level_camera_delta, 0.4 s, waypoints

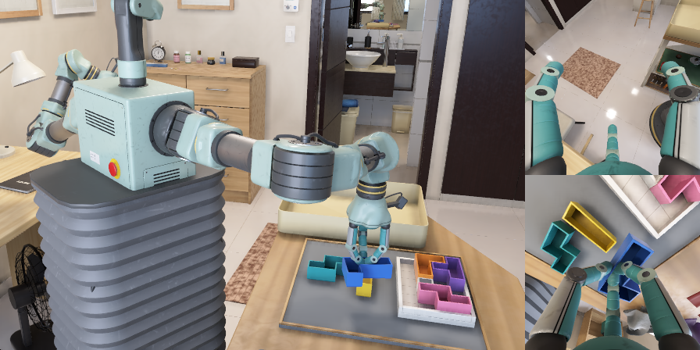R 230 546 979, 0 100 0, -1 0 -100, 0, tips 0 -8 147, 6 5 146, -6 5 146. L -445 383 1798, 79 56 26, 51 -35 -79, 142, tips 0 82 147, 71 -41 147, -71 -41 147. Base. Camera 655, 1 34 94, 100 -2 0

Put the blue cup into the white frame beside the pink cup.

R555501489500405500506t500517491i485486488m514485488 L500501500 B500500500
